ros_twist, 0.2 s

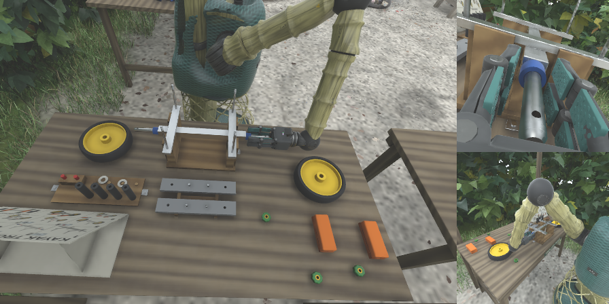R 321 -529 112, -94 -34 0, -34 94 -1, 38. Base. Camera 376 -1086 768, -14 56 -82, 93 35 8

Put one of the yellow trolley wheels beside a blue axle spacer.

twist: {linear: {x: 0.003, y: 0.002, z: 0.016}, angular: {x: 0.00, y: 0.00, z: 0.00}}
gripper: {position: 0.038}
cmd_vel: {linear: {x: 0.000, y: 0.000}, angular: {z: 0.00}}
